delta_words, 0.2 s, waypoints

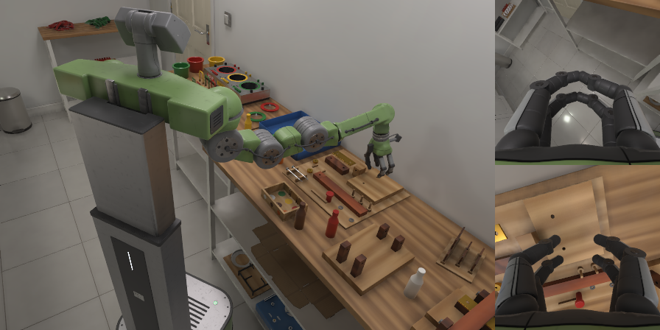R 566 838 1137, 20 98 -2, 31 -9 -95, 49, tips 19 -33 147, 18 33 147, -18 32 146, -18 -32 146. L -440 780 1508, -3 71 71, 88 35 -31, 0, tips 18 7 141, 18 -2 142, -18 -5 140, -18 4 140. Base. Camera 961, 2 59 80, 100 -4 0

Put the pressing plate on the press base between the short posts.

R up 1 near 3 tipaway 0 open 1t500501500i500500500m500499500r500500500 L left 1 up 2 near 4 tipaway 0t500475482i500534469m500534471r500466471 B478477546
